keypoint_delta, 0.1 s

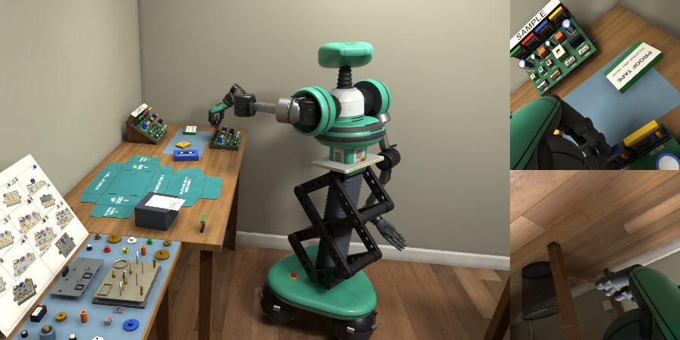R 792 1095 1683, 39 1 -92, 60 75 26, 96, tips 15 -12 123, 21 106 124, 4 106 125, -13 107 122, -28 104 102. L -157 660 2033, 0 100 1, 100 0 -5, 0, tips 15 -42 124, 24 -49 125, 6 -50 124, -10 -40 63, -21 -40 57. Base. Camera 1546, 3 41 91, 100 -7 0

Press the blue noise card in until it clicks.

R500500500499500501499499501t500500500i500500500m500500500r500500500l500500500 L500516501501499498501499498t500497499i500502499m500501500r500500498l500500498 B500500500
